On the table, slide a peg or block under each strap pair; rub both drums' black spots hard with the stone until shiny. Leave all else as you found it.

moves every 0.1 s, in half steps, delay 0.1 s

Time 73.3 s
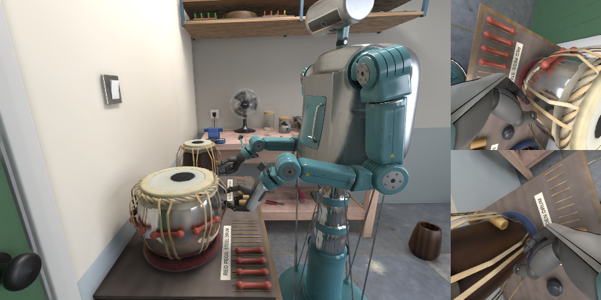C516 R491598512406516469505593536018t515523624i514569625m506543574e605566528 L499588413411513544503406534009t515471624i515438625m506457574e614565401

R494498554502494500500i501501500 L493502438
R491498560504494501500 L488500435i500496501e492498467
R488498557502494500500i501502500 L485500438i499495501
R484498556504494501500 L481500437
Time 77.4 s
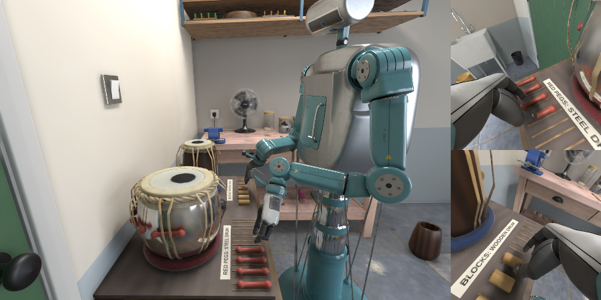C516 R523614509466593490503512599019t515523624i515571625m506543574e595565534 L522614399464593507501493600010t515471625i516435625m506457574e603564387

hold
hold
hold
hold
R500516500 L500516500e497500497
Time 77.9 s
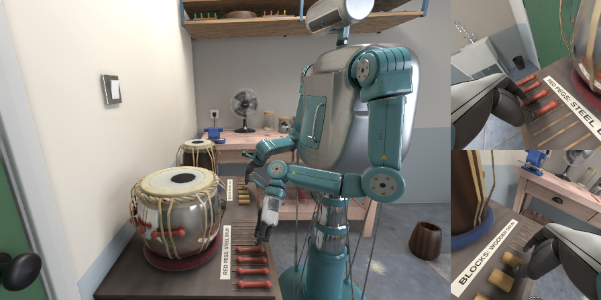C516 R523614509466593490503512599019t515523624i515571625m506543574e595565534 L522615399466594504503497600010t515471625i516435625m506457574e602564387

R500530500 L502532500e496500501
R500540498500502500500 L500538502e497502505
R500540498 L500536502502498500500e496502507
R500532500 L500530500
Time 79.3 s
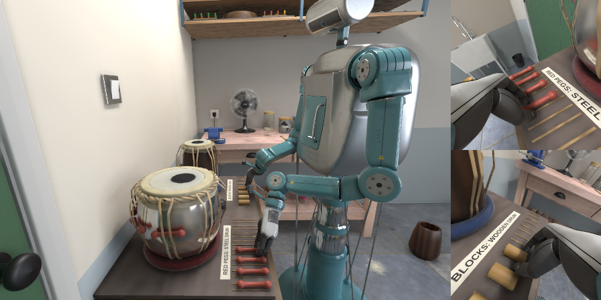C516 R523624509466593490504512599014t516527624i516569625m506543574e595566532 L522625400466594505502496600005t515467625i516438625m506457574e602564388

Rt500504500i500497500 Lt500495500i500505500
Ri500497500 Lt500500499i501506500
Rt500501500i500499500 Lt501495498i501506498
Rt500507498i501493498m500500498 Lt501488496i502511496m500500497
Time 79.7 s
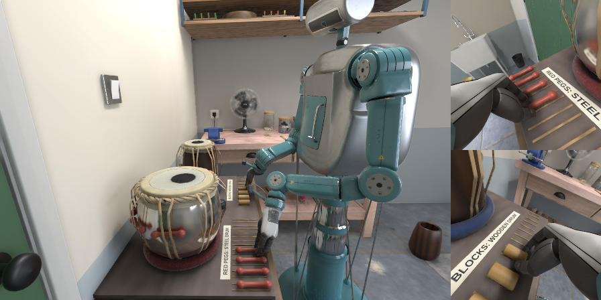C516 R523624509466593490504512599011t516530625i516567625m506543574e595566532 L522625399466594505502496600002t515465625i516441626m506457574e602564388

Rt501513496i502487496m500500497 Lt502482494i503514494
Rt501514495i502486496m500500497 Lt501486495i502512495m500500497
R500486500498500501500t501514495i501486496m500500497 L500486500t501492498i501508497m500500497
R500458502t501514496m500500497 L500460500t500494499i500507498m500500497
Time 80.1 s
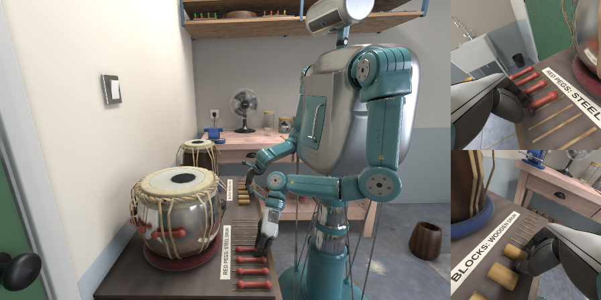C516 R523624509466593490504512599009t516531624i516566625m506543571e596566532 L522625400466594505502496600000t515463624i516441625m506456571e602564388

R498438508491504504500m500500497 L499440498507496504500m500500497
R494434517479512509500m500500497e514498526 L500432494521490507500i501507498m500500497
R492440523470516513500e521498532 L501434490530486512500t501493498m500500497
R489446526467518514500m500500497e524496529 L499440489534484513500
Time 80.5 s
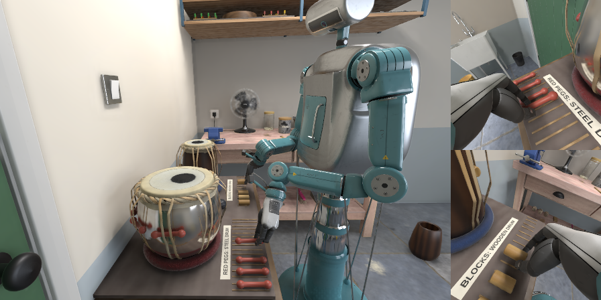C516 R522612511460590482508523597009t516531624i515566625m506544567e599565537 L522613399462592512498486599001t515464625i516441626m506456567e605564385

R487452526467518514500e524496521 L498446491534484513500t501492497m500500497
R486454523467520514500e523498516 L496450491534484513500t501493498m500499498
R486458523467520514500m500501498 L496454491534482513500m500499498
R483462525467518516500 L496456491534482513500e518496494
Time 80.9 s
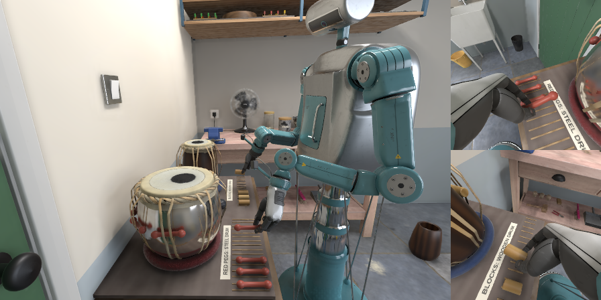C516 R519601516448579468517547587009t516531624i515566625m506544564e603565541 L521601398451583529489462592001t515464624i516441626m506456564e610563383

R483466525467518516500 L494458492534484513500
R481468524465518516500 L494464492534484513500
R480472522465518514500 L491468494534484513500t501492497
R480476522467518514500 L491470494534484513500t501491497i501509497
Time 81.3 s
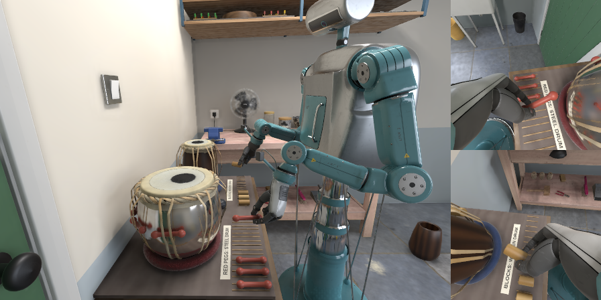C516 R515593520435563458521568570009t516531624i515566625m506544563e608564542 L519592396440569541483439578001t515464625i516441626m506455563e613562384

R478478521467518516500 L489472495533484515500t501493498i501507498
R478482521467520516500e513500499 L489476495533482515500
R476486521467520514500 L489480495534482513500
R474488522467518514500 L488482497534484513500t501492497i501508497e511502513
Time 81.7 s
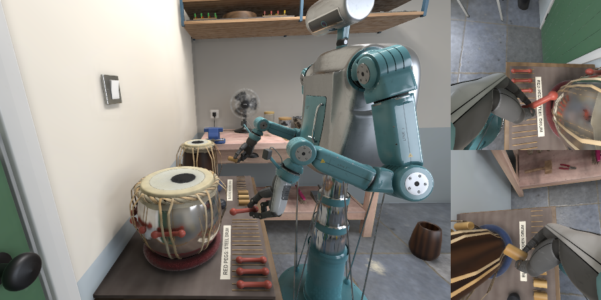C516 R510589524425547454521583551009t516531624i515566625m506545563e610564542 L517587396430553547482423561001t515464624i516441626m506455563e616563386

R472490522467518516500 L486486497534484513500t502493498i501507498e512498501
R472494520467518516500 L484490496534484513500e513494489
R466498512468516512500 L484492496534484513500t501493498e511496497
R454500501472514511500 L484494498534484513500e511500507
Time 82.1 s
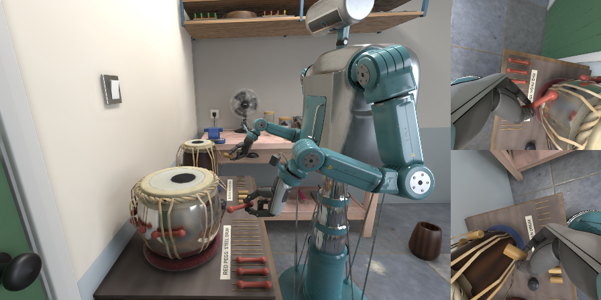C516 R503586529414525456515596524009t516531624i515566625m506545563e611565539 L513582395419532549484408535001t516464624i516441626m506455563e618562387

R447500489481512510500 L476498506532484512500e503500503
R450500477 L461500515528486511500e485504502
R463500476 L455500524518492509500e470508511
L455500530e462508511
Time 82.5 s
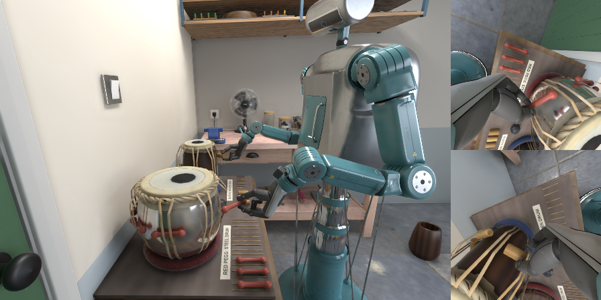C516 R494586527410515460512599512009t516531624i515566625m506545563e605566536 L508581396413516546489402514001t516464624i516441626m506455563e618563388

R497500497 L466500526502498500500e469504500
Rt500514496m500501500
hold
hold
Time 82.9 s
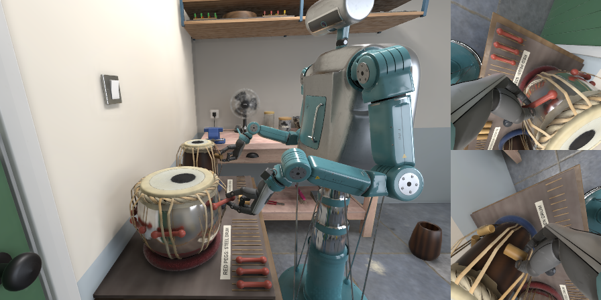C516 R492586525410516460512599512009t515531624i515566625m506545563e603566534 L501581401411513544491401510001t516464624i516441626m506455563e612564389

hold
hold
R498498501502500500500 L498500501498500501500
R495496505503502503500 L493500502497498503500
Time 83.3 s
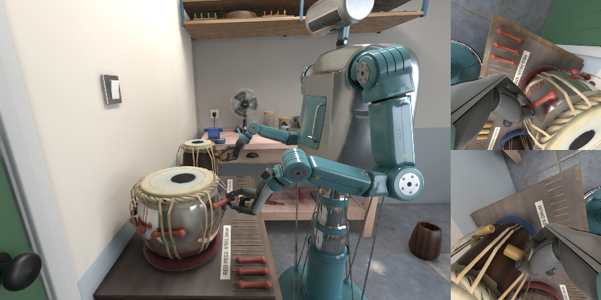C516 R492586525410516460512599513010t515531624i515566625m506545563e603566534 L501581401411513544491401511001t516464624i516441626m506455563e612564389

R489496510503502503500 L484502492
R486498515 L474502479
R480500520 L465500466
R478500521 L460500463
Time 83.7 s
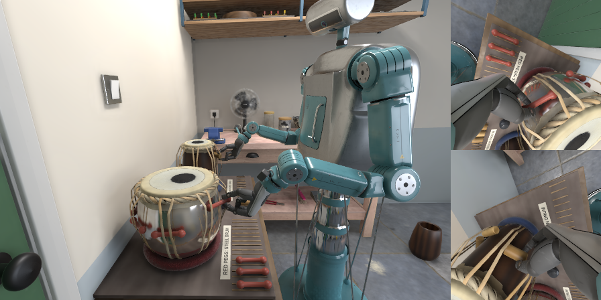C516 R489585528409515461511598514010t515531624i515566625m506545563e600566536 L496581397411512544492401511001t516464624i516441626m506455563e608564387

R478502523 L462502463
R482506520 L469508467
R490520514 L481520477
R498534510 L493534486
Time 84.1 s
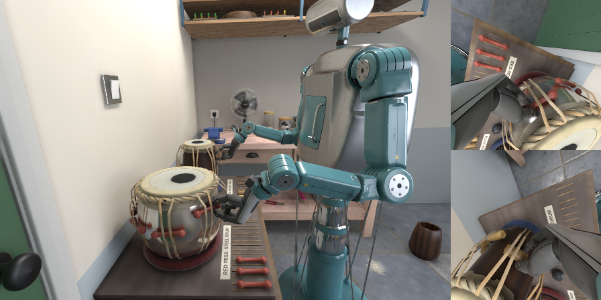C516 R485587532409515461511598514010t515531624i515566625m506545563e597565538 L490583391411512544492401511001t516464624i516441626m506455563e601563384

R501542504 L500540494
R503540503 L500540498
R503532503 L500532500
R503522503 L502524500
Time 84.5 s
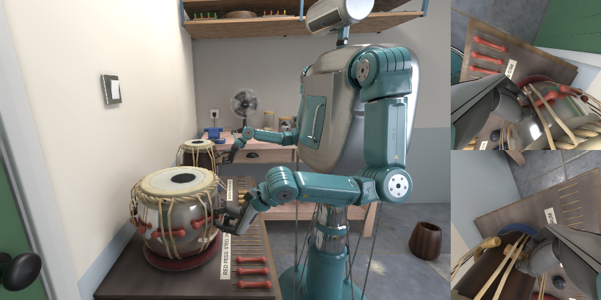C516 R485594533409515461510598514010t515531624i515566625m506545563e598565537 L489590390411512544492401511001t516464624i516441626m506455563e602563385

R502510500
hold
L500500500
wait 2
Re501498513 Lt500494498
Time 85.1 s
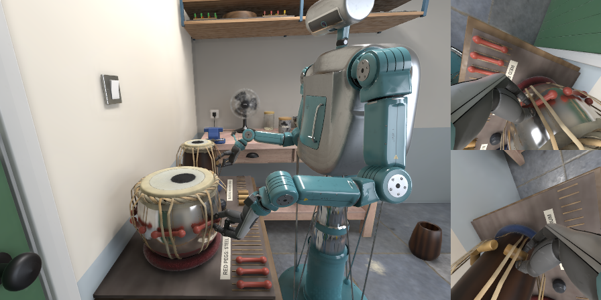C516 R486596533409515461511598514010t515531624i515566625m506545563e598565537 L490593390411512544492401512001t516464624i516441626m506455563e602564385

Re503496528
Re503492538
R500502500t501508498i502491498e502492533 Lt500496499i501504498
Rt500501500i500498500e501496519 Lt500499500i500501500
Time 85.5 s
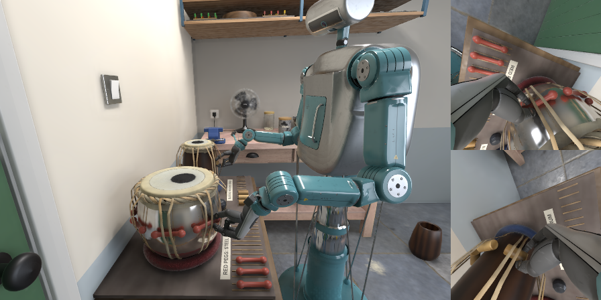C516 R486596533409515461510598514010t515531624i515566625m506545563e599564543 L490592390411512544492401512001t516464624i516441626m506455563e602563385

Rt500499500i500501500 L500502500t500501500i500499500
Rt500499500i500501500 Lt500501500i499498500
Rt500498500i500502500 Lt500502500
Rt500498500i500502500 Lt500503500i499497500
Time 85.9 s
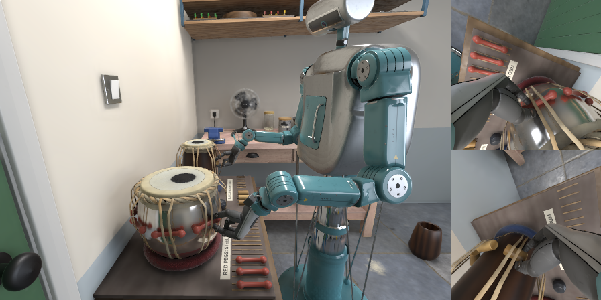C516 R486596533409515461511598514012t515529624i515568625m506545563e599564544 L490593390411512544492401512003t515466624i516440626m506455563e602564385

Rt500498500i500502500 Lt500505500i500496500m500500502
Rt500496500m500499503 Lm500503504
Rt500496500m500499506 Lm500501507
Rm500500506 Lm500500504
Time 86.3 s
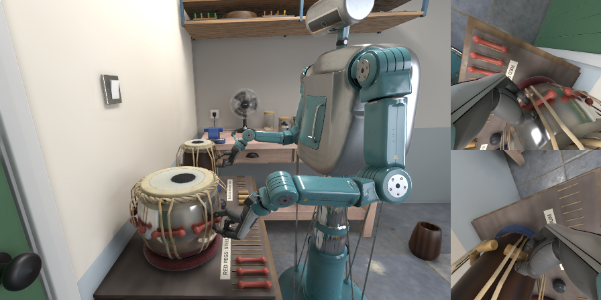C516 R486596533409515461511598514017t515526624i515570625m506545565e599564544 L490593390411512544492401512009t515470624i515435626m507457566e602564385

R508500500m500500506 L506498500m500500503
R526500503502502500500m500500502 L527496499498500501500m500500502
R546502489510504502500m500500502 L548494512491502504500m500500502
R557504453521506507500m500500502 L559488550482504508500m500500502e568502526
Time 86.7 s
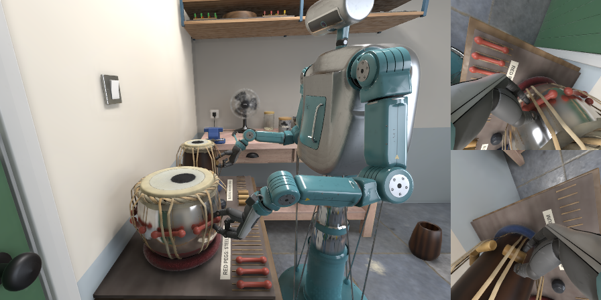C516 R489596533409516462510598515019t514524624i515571625m506544571e604565543 L493592390411512543493401513010t515471624i515435626m507457571e607564386

R551506420529508509500 L557484583477504511500m500500502e570500532
R533506403529510509500m500500502 L544482602474504512500m500500502e560500548
R510504405523508508500e517500409 L527482604476504512500e538504570
R486500426e487500455 L506486597485502509500m500499502e513506578
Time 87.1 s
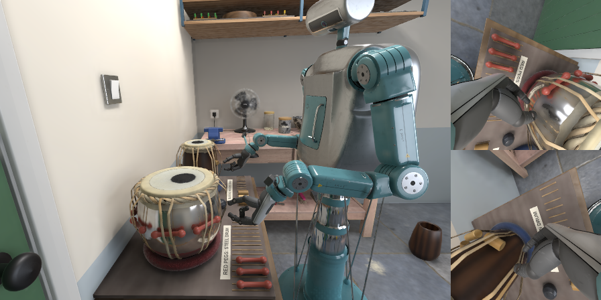C516 R498597517406516470506594533019t514524624i515571625m506544573e613566523 L504589407411514544500405530010t515471624i515435626m507457573e619564396

R470500455504502501500m500499501e467504494 L487494575493500504500e490508562
R462500480e458504510 L469498542
R465502501e464502513 L466500506
R480500522500496500500e481500516 L480500474
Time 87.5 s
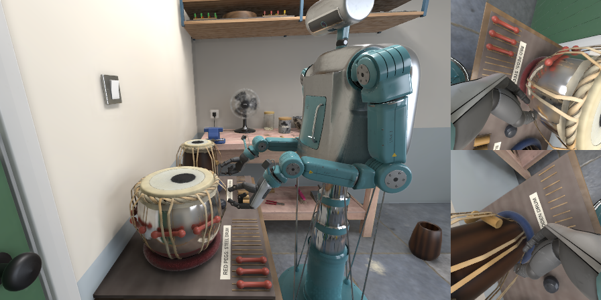C516 R493597509405516472505593536018t514524624i515571625m507543574e608566522 L502588420411513543503406535010t515471624i515435626m507456575e617565405

R495500536e497500528 L495502455
R504500542500494500500e504500542 L499500446
R500500549502494500500 L495498437
R494498556504494501500 L492500436
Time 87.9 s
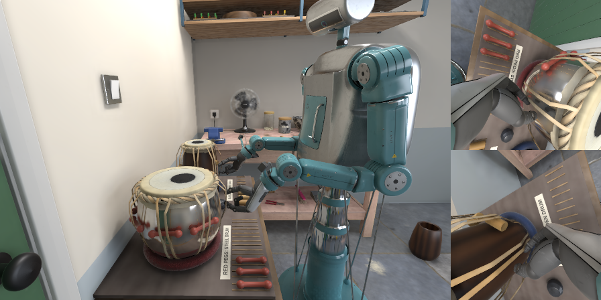C516 R491598514407516468504594535018t514524624i514570625m507543574e606566530 L499588412411513544503406534009t515471624i515438625m507456575e614565397

R489498559504494501500 L487500437i500496501
R486498554502492500500i501502501 L481500437
R482498555504494501500 L475500436i499494501
R479498550504494501500e487494536 L472500439i499493501
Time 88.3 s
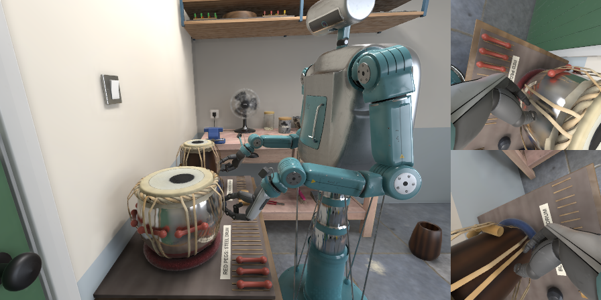C516 R490598523409517463503594535017t515524624i514569625m507543574e604565539 L497588401411513544503406534008t515471624i515439625m507456575e612564389

R477498548503494503500e484496523 L471502443i499492501e474496473
R477496542t501499500i502503500e483496518 L471502453
R481498532e486496515 L476500463i500493501
Re491498510 Li499492501
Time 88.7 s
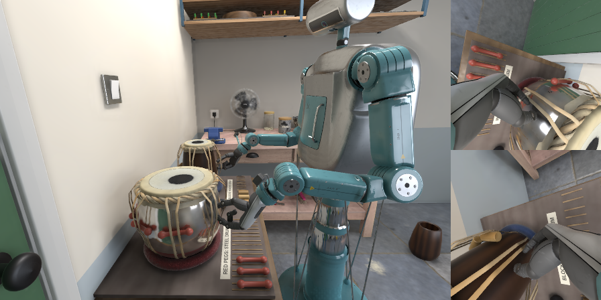C516 R487598529410516460501594535017t515524624i514569625m507543574e602565542 L493588392411513544503406534009t515471624i515438625m507456575e608564385

R490498514i502504501 L491502485
Li500493501
hold
hold
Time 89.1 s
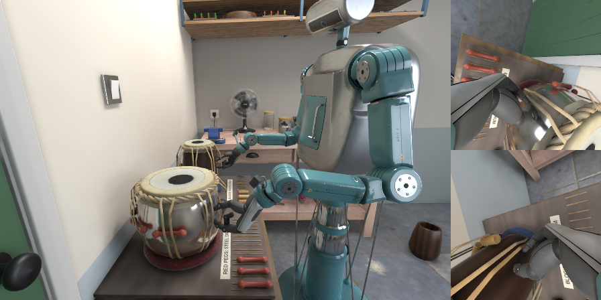C516 R486598532410516460501593536019t515523624i516571626m507543574e601564543 L491587390411513544503406534011t515471624i515434625m507456575e606563384

hold
Li499496501
Ri500501500
Li499498501
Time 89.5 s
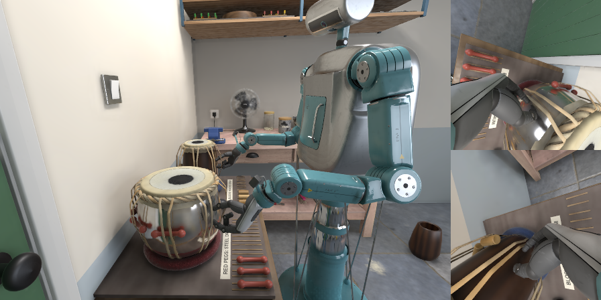C516 R485598532410516460501593536019t515523624i516571626m507543574e601564543 L491588390411513544503406534012t515471624i515432626m507456575e606563384

hold
Ri499500500 Li500501500
R504500499 L504500499i500502500
R528500497502500499500 L527500499499502498500i500502500
R551500493505498495500i500499500 L549498496493504496500i501503499
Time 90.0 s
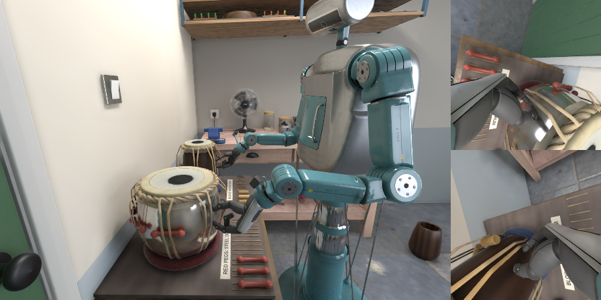C516 R486598532410516461501593537019t515523624i515572626m507543574e603564543 L492588389411513544503406535012t515471624i515432626m507456575e608563383

R556498483515492489500 L549498496484508492500
R544498472525488484500 L535498499475510485500i500502499
R532500463530484481500 L525502500468512481500
R528502462532484479500 L521506499468514481500
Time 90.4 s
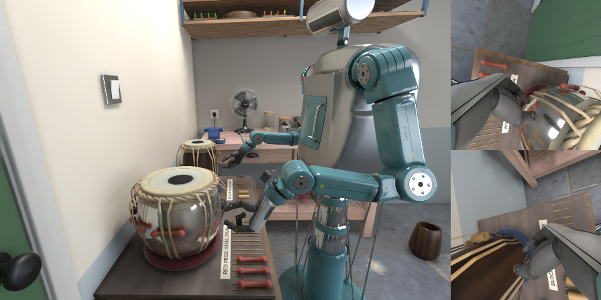C516 R497598528414529458506587549019t515523624i515571626m507543574e608565542 L501588389415526546498412547011t515471624i515435625m507456575e613562381

R530502462532484479500 L523508500468514481500
R533504461532484479500 L522510502468514481500
R531508460532484479500 L522512502468514481500
R530512462532484479500 L520516501468514481500e490494483
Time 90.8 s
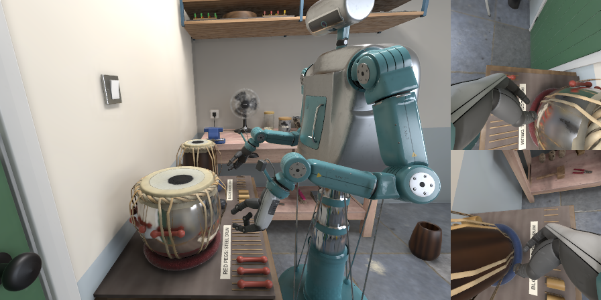C516 R503599521423549458511574566019t515523624i515571626m507543574e607565540 L505590389423545545493424565010t515471624i515435625m507456575e612561378

R531514460532484479500e478502488 L520518501468512481500e487494484
R531516460532484479500e475502492 L522520502466512481500
R530518462532486479500e475502485 L522524504468514481500
R529520460530486479500 L522528504468514481500
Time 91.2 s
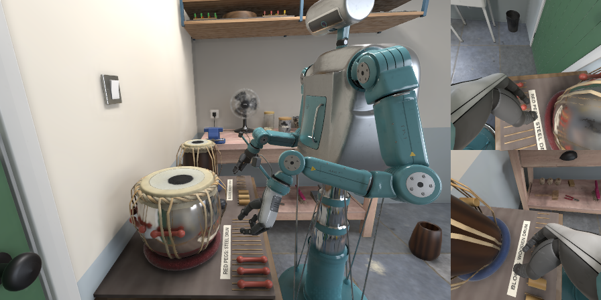C516 R511603512438571465512552585019t515523624i515571626m507543574e602566536 L511595389437568537491446583010t515471624i515435625m507456575e609560375

R529522458531484477500 L522532504468514481500
R529524460532484479500 L522536504468514481500
R529526460532484479500 L522538504468514481500
R528528462530486481500 L522540504468512481500
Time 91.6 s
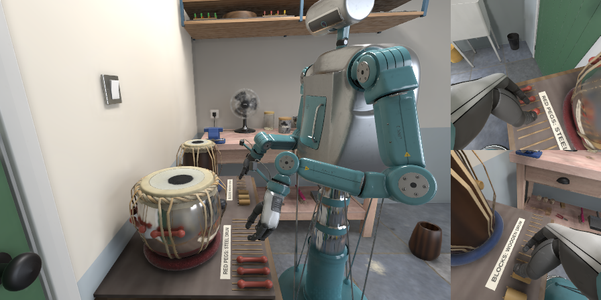C516 R517608504453586478508529595019t515523624i515571626m507543574e598566529 L516603389450583525494468594010t515471624i515435625m507456575e607560376

R525524467525488484500 L522542504467512483500
R519520476518490486500 L520544503469512484500
R510512486510494492500 L517538504475512485500
L514528503482508489500e489502503
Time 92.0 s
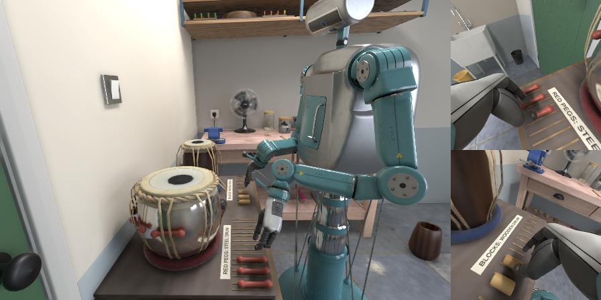C516 R522613499464593488503514599019t515523624i515571626m507543574e595566524 L521611389461591511500488599010t515471624i515435625m507456575e605561378

L508516502489504493500
L502506500
hold
hold
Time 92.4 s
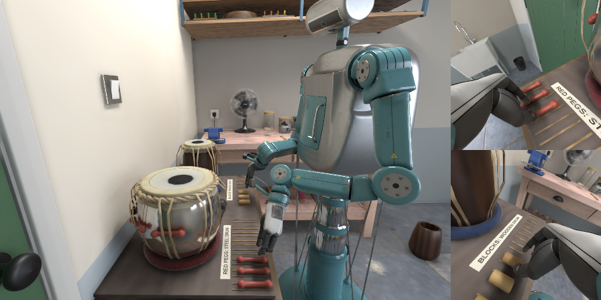C516 R523614498465593490502512599019t515523624i515571626m507543574e595566524 L523615389466594504503497600010t515471624i515435625m507456575e603561378

hold
hold
R502516499 L500514502
R502532499500502500500 L500530502
R502540499e494498499 L500538502
